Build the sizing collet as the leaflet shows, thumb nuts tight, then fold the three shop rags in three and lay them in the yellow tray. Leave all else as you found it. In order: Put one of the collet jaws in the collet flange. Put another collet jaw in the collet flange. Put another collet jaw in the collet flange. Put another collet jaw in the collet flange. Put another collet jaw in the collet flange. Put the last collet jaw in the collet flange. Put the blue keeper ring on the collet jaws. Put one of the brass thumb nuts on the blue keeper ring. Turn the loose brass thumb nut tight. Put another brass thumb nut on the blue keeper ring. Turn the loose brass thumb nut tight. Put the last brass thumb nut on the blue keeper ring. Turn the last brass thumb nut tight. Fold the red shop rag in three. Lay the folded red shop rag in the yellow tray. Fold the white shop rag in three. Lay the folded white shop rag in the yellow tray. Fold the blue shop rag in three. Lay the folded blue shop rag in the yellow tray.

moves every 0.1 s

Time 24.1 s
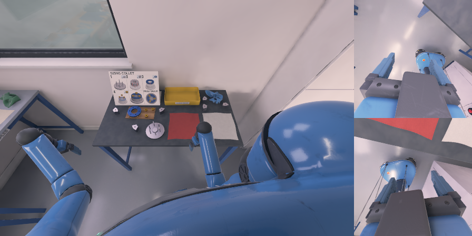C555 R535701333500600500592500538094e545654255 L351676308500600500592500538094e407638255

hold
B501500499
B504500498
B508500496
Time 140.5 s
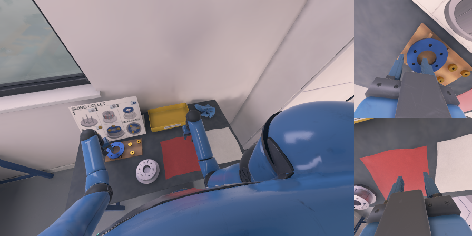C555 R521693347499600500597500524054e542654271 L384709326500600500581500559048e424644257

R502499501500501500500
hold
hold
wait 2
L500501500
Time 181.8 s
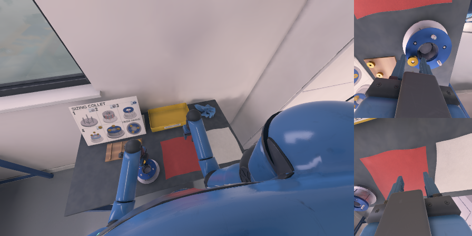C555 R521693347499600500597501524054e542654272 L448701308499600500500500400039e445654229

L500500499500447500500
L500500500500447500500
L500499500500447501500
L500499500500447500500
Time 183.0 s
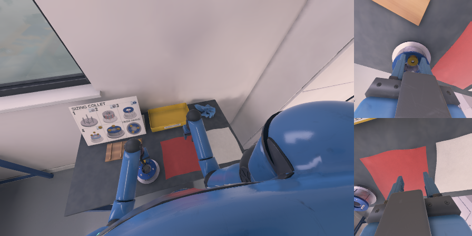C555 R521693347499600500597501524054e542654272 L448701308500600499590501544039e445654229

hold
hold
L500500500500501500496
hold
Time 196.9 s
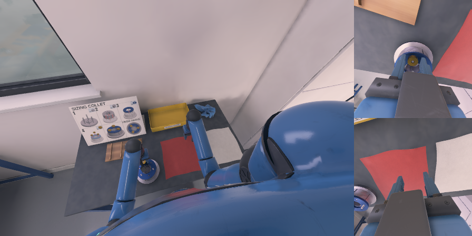C555 R521693347499600500597501524054e542654272 L448701308499600498593501536039e445654230

L500500500500491500500
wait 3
L500500500500500500496
hold
hold
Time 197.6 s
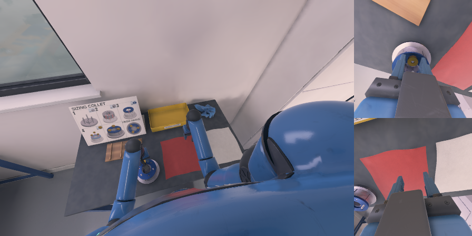C555 R521693347499600500597501524054e542654272 L448701308499600498590501544039e445654230

hold
L500499500500500500496
hold
L500500500500500500496
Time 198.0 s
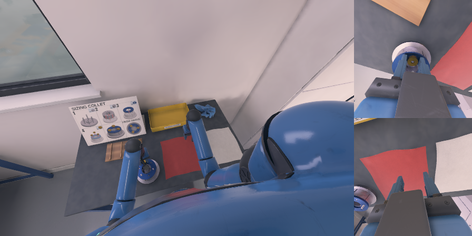C555 R521693347499600500597501524054e542654272 L448701308499600498590501544033e445654230

hold
L500500499500500500496
hold
L500500499500500500496
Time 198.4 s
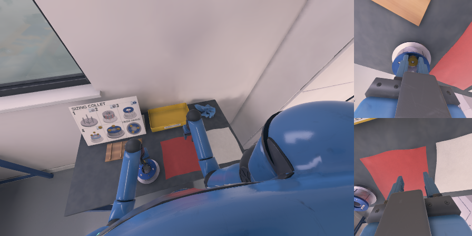C555 R521693347499600500597501524054e542654272 L448701308499600498590501544026e445654229

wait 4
L500500500
hold
hold
L500500500500504500500
L500500500500519500500
L500500500500532500500
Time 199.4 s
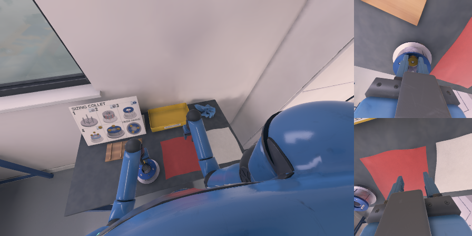C555 R521693347499600500597501524054e542654272 L448701308499600498593501538025e445654230

L500500500500538500500
L500500500500539500500
L500500500500538500500
L500500500499539500500
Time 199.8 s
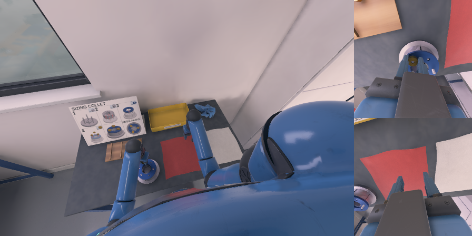C555 R521693347499600500597501524054e542654272 L448701308499600499597501474025e445654229

L500500500499539500500
L500500500500539500500
L500500500500539500500
L500500500500538500500
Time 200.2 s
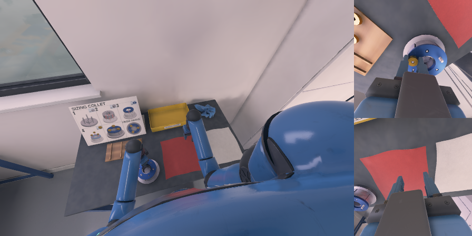C555 R521693347499600500597501524054e542654272 L448701308498600499565501424025e445654229

L500500500500538500500
L500500500500539500500
L500500500500539500500
L500500500500539500500
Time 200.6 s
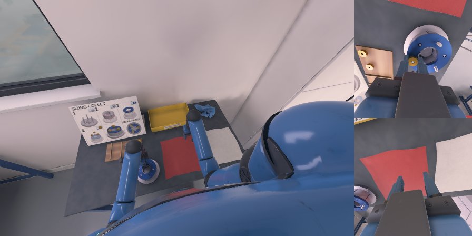C555 R521693347499600500597501524054e542654272 L448701308498600500518501402025e445654228

L500500500500539500500
L500500500499538500500
L500500500499538500500
L500500500500539500500
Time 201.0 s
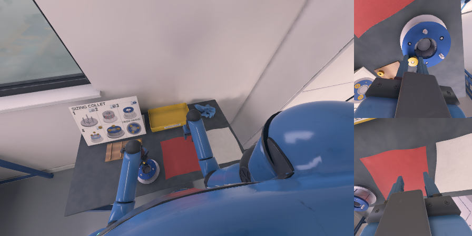C555 R521693347499600500597501524054e542654272 L448701308499600501453500412025e445654228

L500500500500539500500
L500500500500538500500
L500500500500535500500
L500500500500521500500
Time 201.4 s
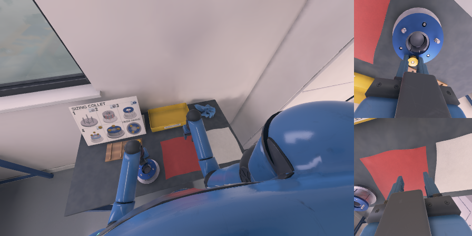C555 R521693347499600500597501524054e542654272 L448701308500600501412500452025e445654228

hold
hold
L500500500500500500514
hold
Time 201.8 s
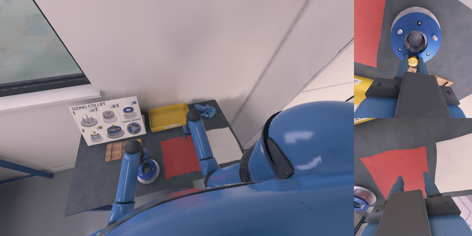C555 R521693347499600500597501524054e542654272 L448701308500600501410500457025e445654228

hold
hold
hold
hold
L500499500500495500500
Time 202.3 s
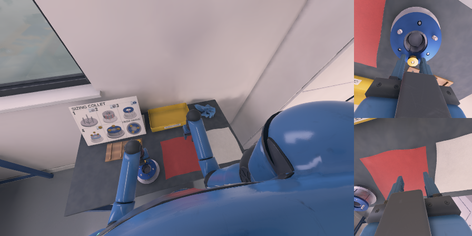C555 R521693347499600500597501524054e542654272 L448701308500600501410500456039e445654228

L500499500500475500500
L500500500500456500500
L500500500500449500500
L500500500500447500500
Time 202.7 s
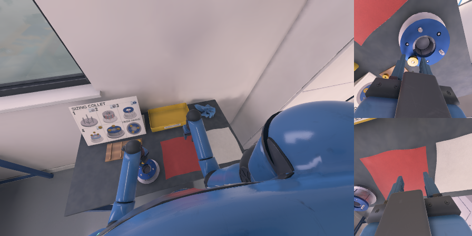C555 R521693347499600500597501524054e542654272 L448701308499600501447500415039e445654228

L500500500500447500500
L500500499500447500500
L500499499500447501500
L500499500500447501500
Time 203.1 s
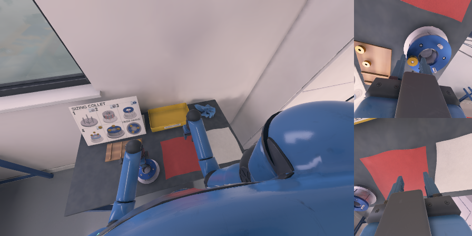C555 R521693347499600500597501524054e542654272 L448701308498600500536501407039e445654229

L500500500500447500500
L500500500500448500500
L499500500500448500500
L500500499501447500500
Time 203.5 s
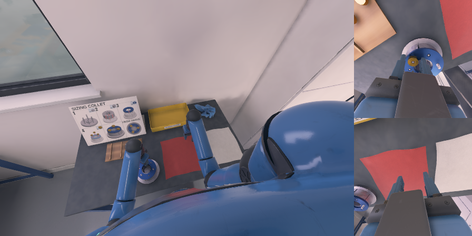C555 R521693347499600500597501524054e542654272 L447701308498600498588501452039e445654230

L500500499501447500500
L500499499500447500500
L501499500500448500500
L501500500500463500500
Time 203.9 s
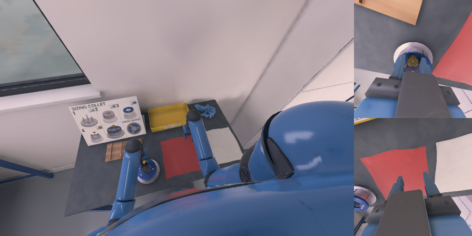C555 R521693347499600500597501524054e542654272 L448701308499600498595501531039e445654230

L500500500500485500500
hold
hold
L500500500
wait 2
L500500500500500500496
hold
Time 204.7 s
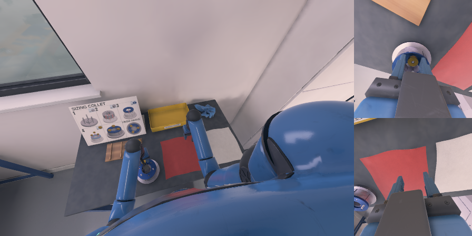C555 R521693347499600500597501524054e542654272 L448702308500600498590501543039e445654230

hold
L500499500500500500496
hold
L500500500500500500496
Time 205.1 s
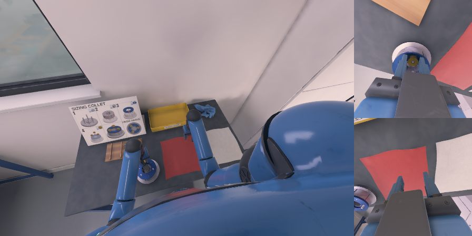C555 R521693347499600500597501524054e542654272 L448701308500600498590501543027e445654230

hold
L500500500500500500496
hold
L500499500500500500496
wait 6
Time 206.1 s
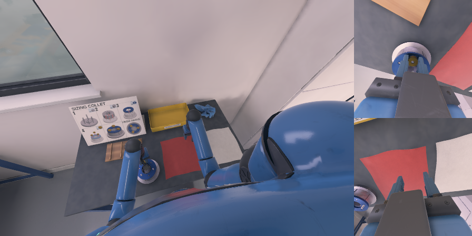C555 R521693347499600500597501524054e542654272 L448701308500600498590501543025e445654230

L500499500500505500500
L500500500500520500500
L500500500500533500500
L500500500500538500500
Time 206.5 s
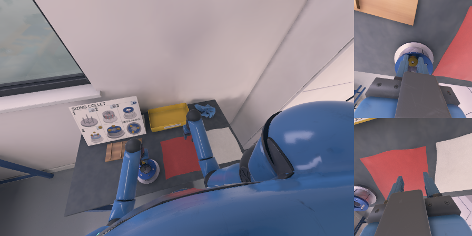C555 R521693347499600500597501524054e542654272 L448702308499600498599501517025e445654230

L500500500500538500500
L500500500500539500500
L500500500500539500500
L500500500500538500500
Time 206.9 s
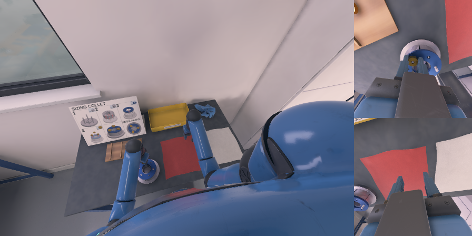C555 R521693347499600500597501524054e542654272 L448702308498600499591501458025e445654229

L500500500500538500500
L500500500499539500500
L500500500499539500500
L500500500500539500500
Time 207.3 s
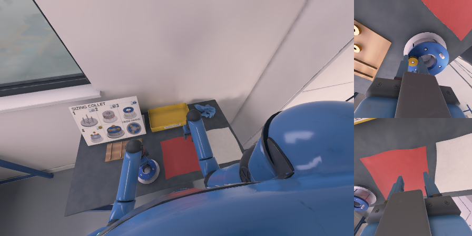C555 R521693347499600500597501524054e542654272 L448702308498600499552501414025e445654229

L500500500500538500500
L500500500500538500500
L500500500500539500500
L500500500500539500500
